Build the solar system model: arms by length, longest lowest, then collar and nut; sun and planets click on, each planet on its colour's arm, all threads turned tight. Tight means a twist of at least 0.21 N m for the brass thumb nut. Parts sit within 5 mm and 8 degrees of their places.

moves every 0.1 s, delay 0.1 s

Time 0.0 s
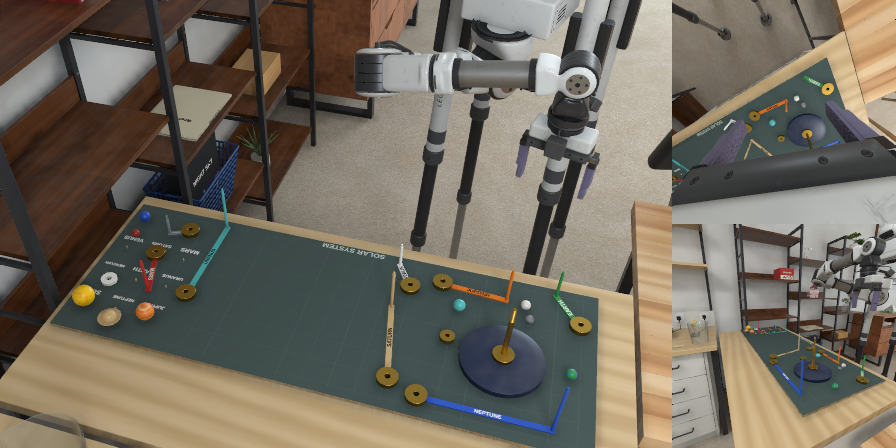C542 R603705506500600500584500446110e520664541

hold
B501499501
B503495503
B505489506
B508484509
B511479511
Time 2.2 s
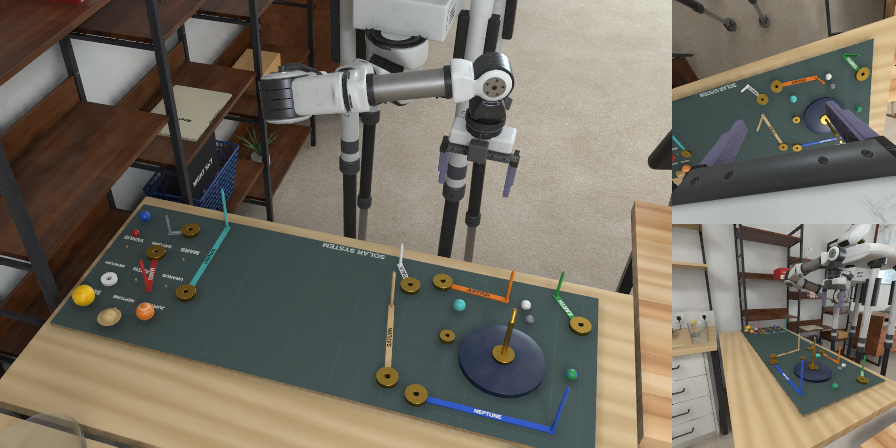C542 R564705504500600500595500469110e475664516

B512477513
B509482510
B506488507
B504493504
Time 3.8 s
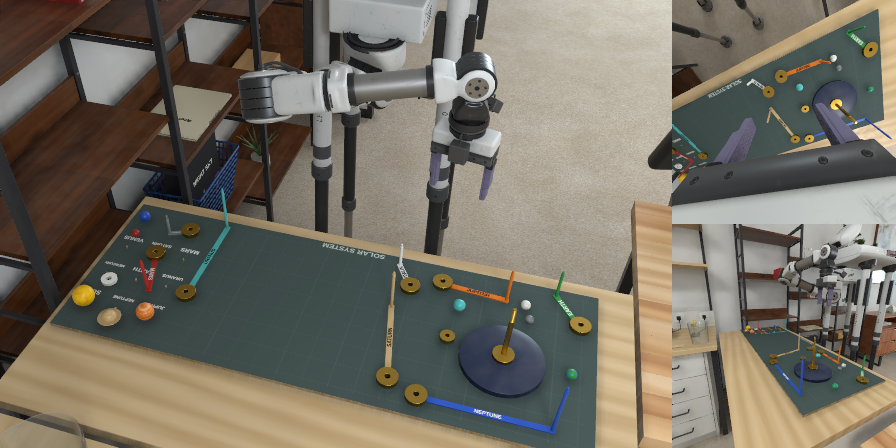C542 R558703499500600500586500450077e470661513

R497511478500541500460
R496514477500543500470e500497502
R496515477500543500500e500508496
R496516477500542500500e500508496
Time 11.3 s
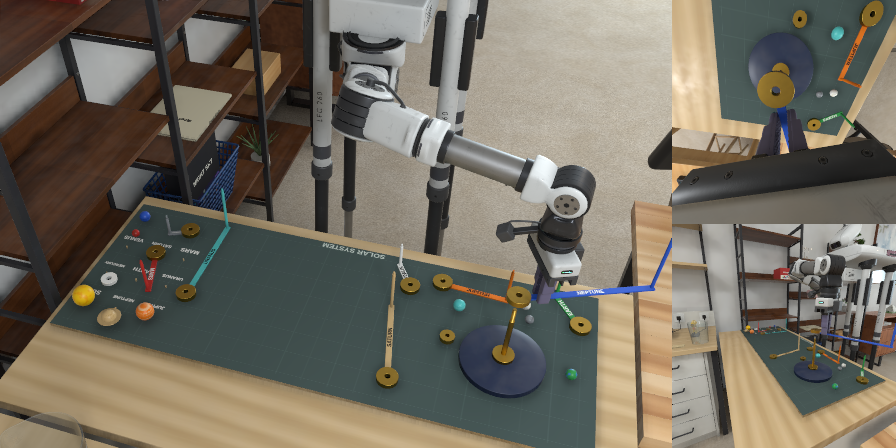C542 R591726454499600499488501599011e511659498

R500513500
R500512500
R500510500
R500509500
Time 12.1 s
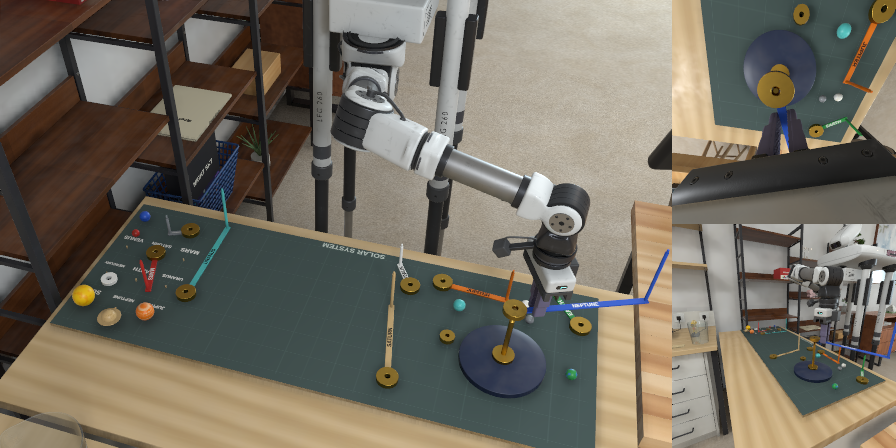C542 R591736454499600500487500599011e511663497

R500510500
R500508500
R500508500
R500509500
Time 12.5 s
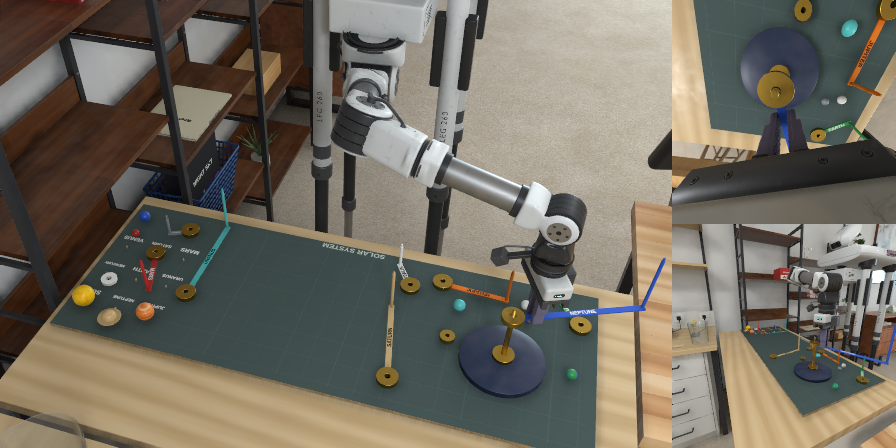C542 R591740454499600500487500599011e511666496

R500513500
R500518500
R500524500
R500528500
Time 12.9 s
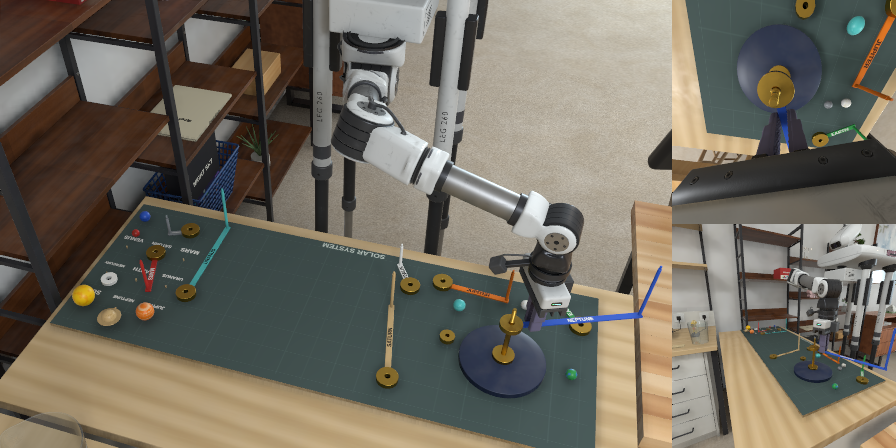C542 R591747454499600500487500599011e512669495

R500529500
R500528500
R500526500
R500521500
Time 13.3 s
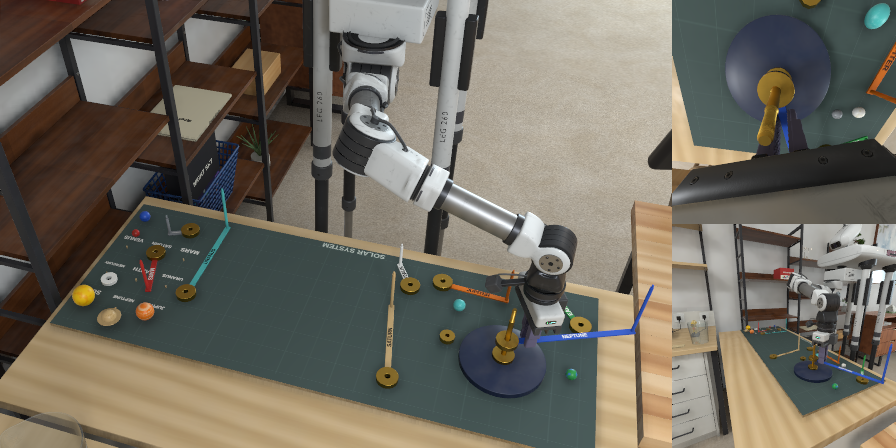C542 R591758455499600500487500599011e513674494

R500513500
R500506500500500500513
R500502500
hold
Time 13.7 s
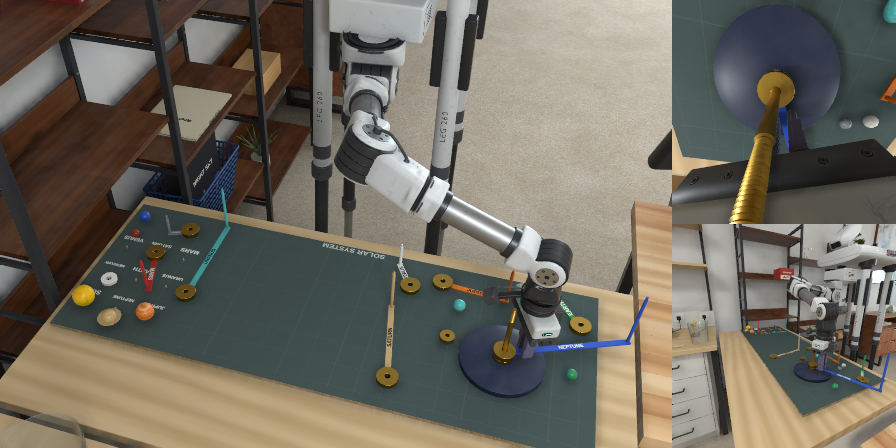C542 R591764455500600500487500599011e513677493

hold
hold
hold
hold
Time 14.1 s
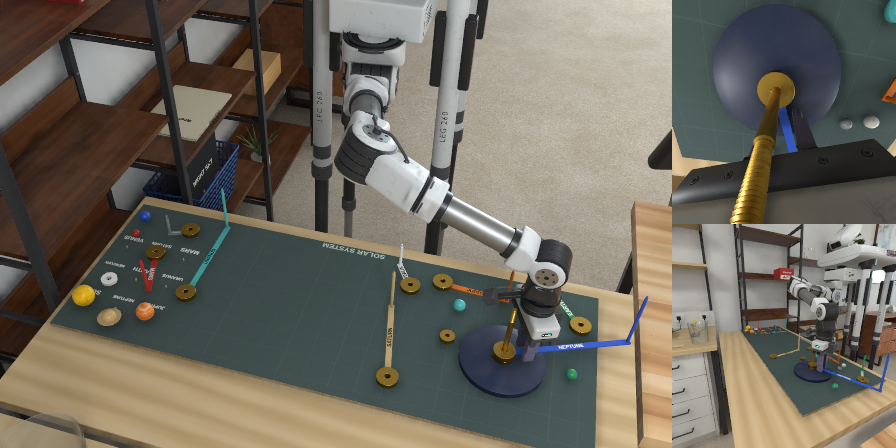C542 R591764455500600500487500599024e513677493

hold
R500497500
R500493500
R500486500
R500478500
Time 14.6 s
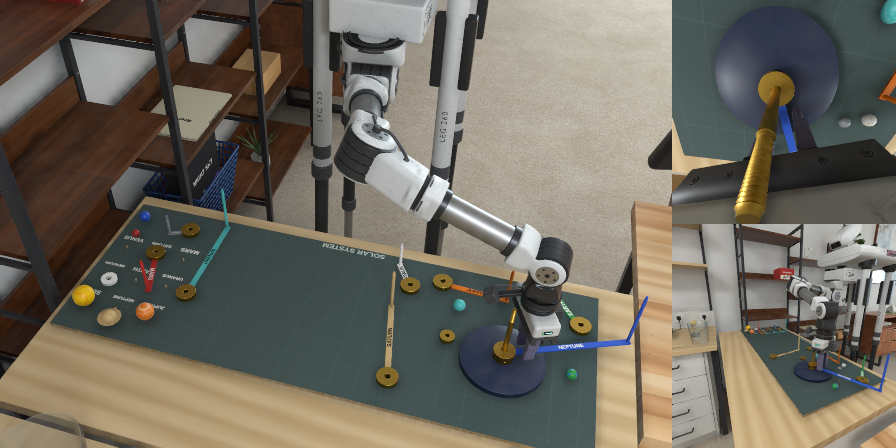C542 R591762455500600500487500599024e513677493

R500465500
R500453500
R498442500
R495439502500499500500
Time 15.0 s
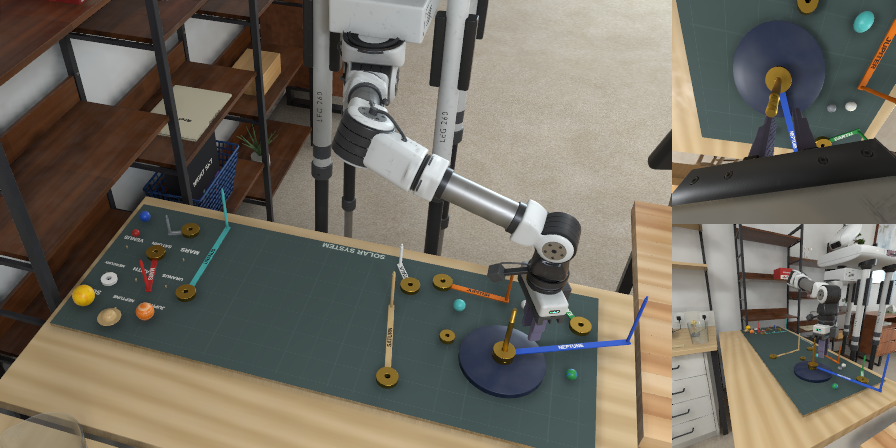C542 R591743454500600500487500599024e511666496

R484445505500497500500e482475511
R470457509501494500500e467489510
R453471513501491500500e451500511
R442482517500488500500e440508514
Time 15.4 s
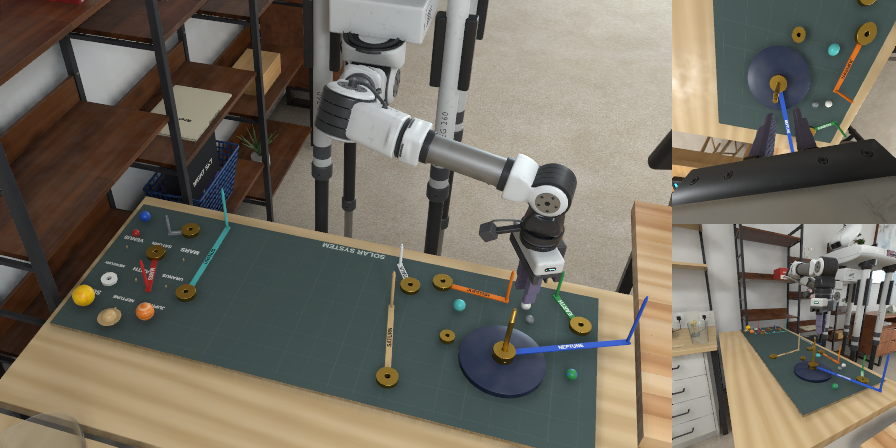C542 R582725457500600500481500598024e504660499

R437492519500487500500e438507520
R436499519500487500500e441504526
R436505520501487500500e444504530
R436509520501487500500e446506534
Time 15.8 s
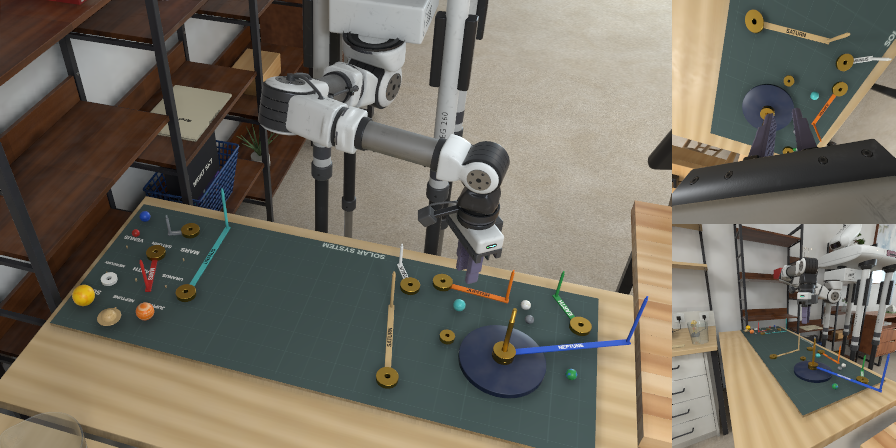C542 R556722464501600499464501593024e479662507

R436512519501487501500e449509537
R437513519500487501500
R438514519500488500500
R437515519501488500500
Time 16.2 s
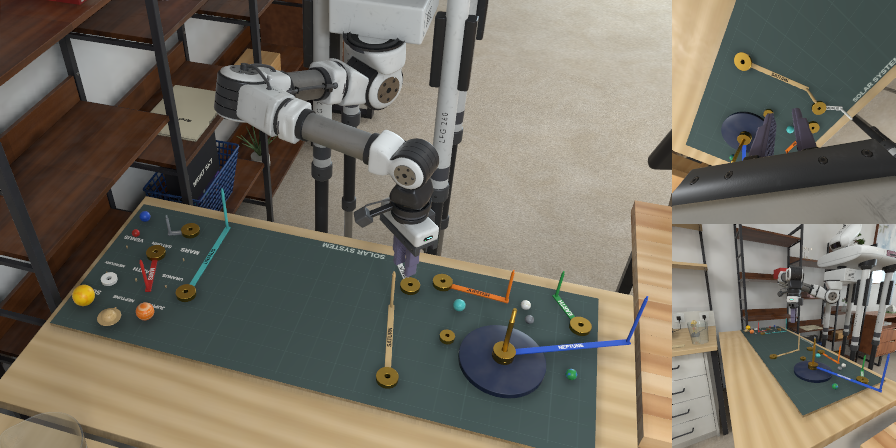C542 R530726472500600499447501585024e457665522

R438517519501488500500
R438518519500487501500
R439519519500487501500
R439519519500488500500e477510551
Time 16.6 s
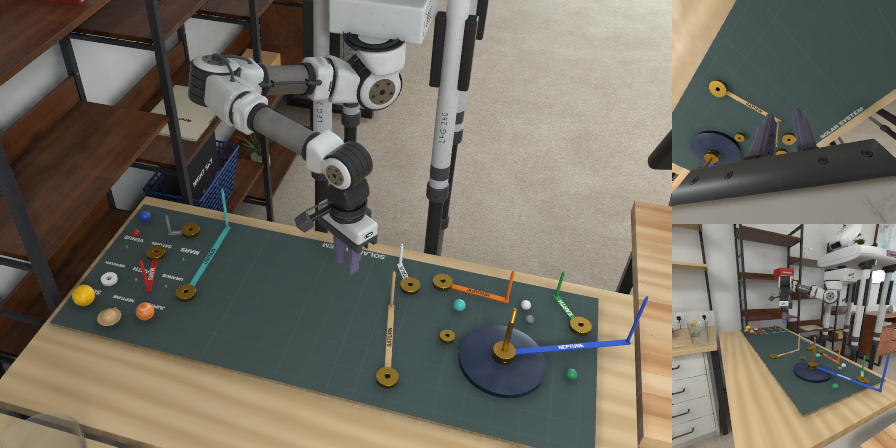C542 R504733480500600500432500574024e441671543

R439520519500488500500e482508550
R439520519500488501500e485512548
R440521518500487500500
R439522518500487500500
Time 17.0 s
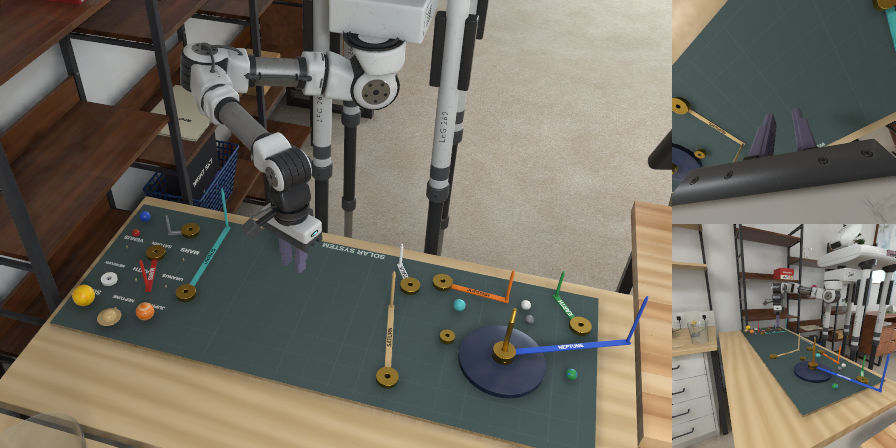C542 R478742487501600500421501561024e433676564

R439522518500488501500
R440522518500488501500
R440523518500488500500
R441523518500488500500
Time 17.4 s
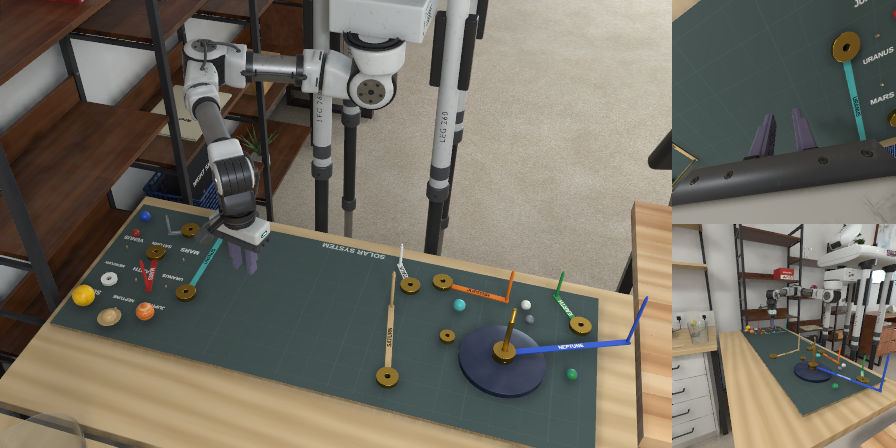C542 R453751495501600500411501546024e430682581

R447521517500489501500
R454518514500490501500
R465514511500492501500
R475510507500495500500
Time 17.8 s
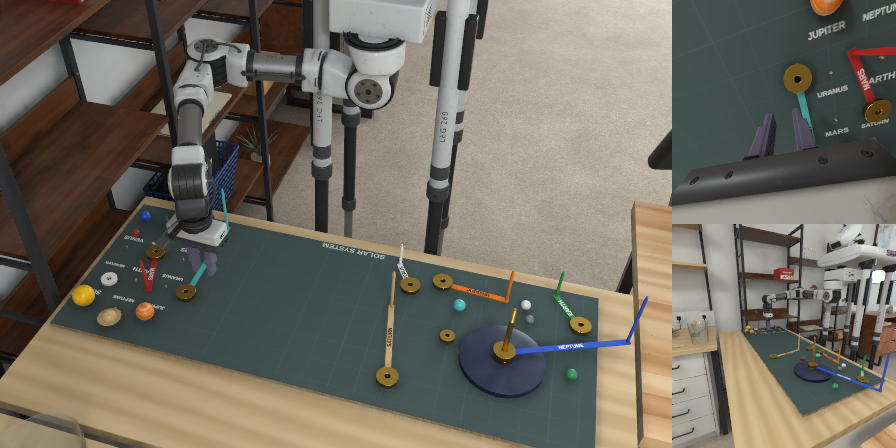C542 R431760501501600500405501532024e430687591

R485506504500497500500
R492503502
R497501501
hold
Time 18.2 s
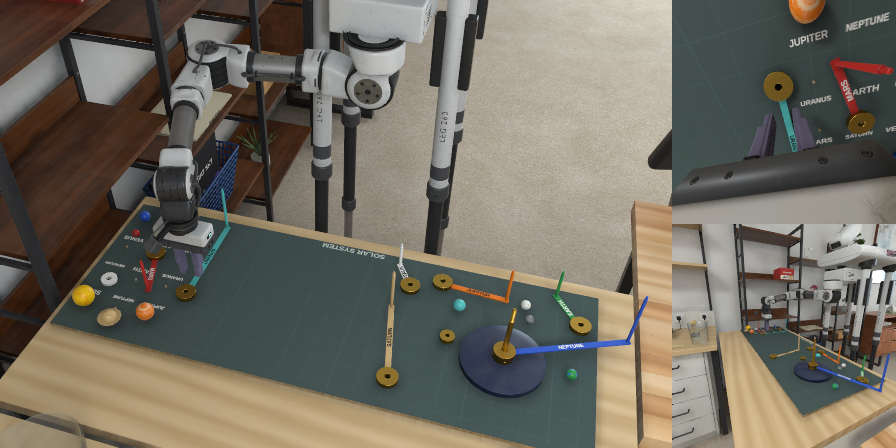C542 R426762502501600500404501528024e430689592

hold
R500500500
R500501500
R500505500
R501509501
R501512501
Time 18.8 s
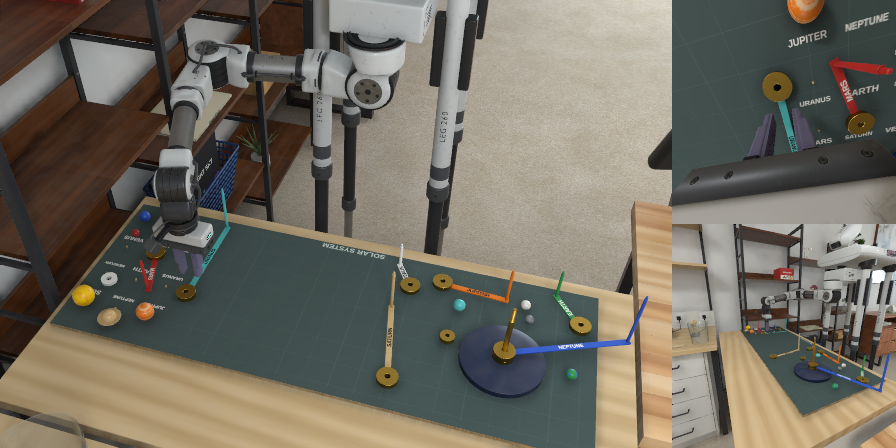C542 R426763502500600500404500528024e430689592

R501513501
R500513500
R500511499500499501500
R500508500
